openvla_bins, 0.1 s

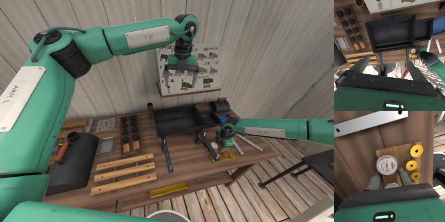R 341 231 726, 0 75 66, 11 65 -75, 52. L 60 -124 513, 0 75 66, 99 7 -8, 110. Base. Head 6 41. Camera 676, 0 -75 -66

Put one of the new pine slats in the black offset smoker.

129 122 123 129 128 128 121 123 135 130 128 121 122 162 128 128 128 128 128
